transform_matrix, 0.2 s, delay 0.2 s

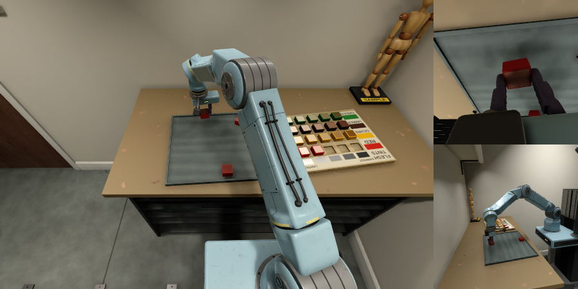R 662 238 80, 1 0 -100, 18 -98 0, 35. Base. Camera 16 183 662, 63 -1 -78, -2 -100 0
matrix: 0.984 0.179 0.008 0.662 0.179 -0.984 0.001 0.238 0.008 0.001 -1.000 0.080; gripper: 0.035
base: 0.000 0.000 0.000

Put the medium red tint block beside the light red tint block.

matrix: 0.986 0.168 0.004 0.629 0.168 -0.986 0.000 0.140 0.004 0.001 -1.000 0.084; gripper: 0.000
